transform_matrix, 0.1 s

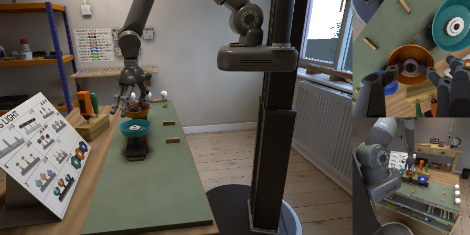R 516 165 164, 0 0 -100, 44 90 0, 35, tips 0 -31 175, 30 95 176, 0 27 177, -30 102 174. Base. Camera 124 1091 476, 21 -91 -35, -98 -21 -3
matrix: -0.896 0.443 0.000 0.516 0.443 0.896 -0.004 0.165 -0.001 -0.004 -1.000 0.164; gripper: 0.035; thumb: 0.000 -0.031 0.175; index: 0.030 0.095 0.176; middle: 0.000 0.027 0.177; ring: -0.030 0.102 0.174
base: 0.000 0.000 0.000

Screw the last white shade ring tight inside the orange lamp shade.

matrix: -0.897 0.443 0.001 0.516 0.443 0.897 -0.003 0.165 -0.002 -0.003 -1.000 0.157; gripper: 0.020; thumb: 0.000 -0.022 0.173; middle: 0.000 0.014 0.173; ring: -0.030 0.108 0.170
